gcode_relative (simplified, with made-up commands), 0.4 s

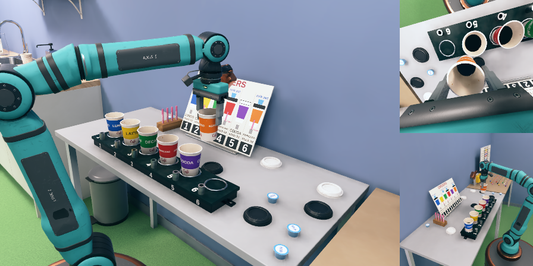R 466 -2 237, 0 1 -100, -39 92 1, 70. Base. Camera 60 -871 572, 37 85 -37, 92 -39 2

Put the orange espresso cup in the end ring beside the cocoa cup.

G91 G1 X-6.8 Y-57.5 Z-51.4 A0.0 B0.0 C0.0 S65.6
